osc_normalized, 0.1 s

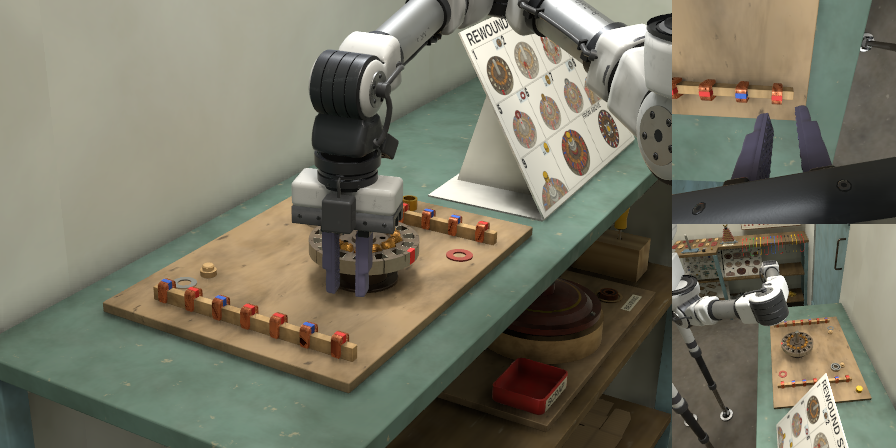R 552 187 110, 0 0 -100, -96 -28 0, 22. Base. Camera -21 1125 656, 49 -78 -40, -85 -53 0

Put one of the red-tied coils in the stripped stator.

[0.019, 0.007, -0.058, -0.001, -0.002, -0.122, 0.60, 0.000, 0.000, 0.000]
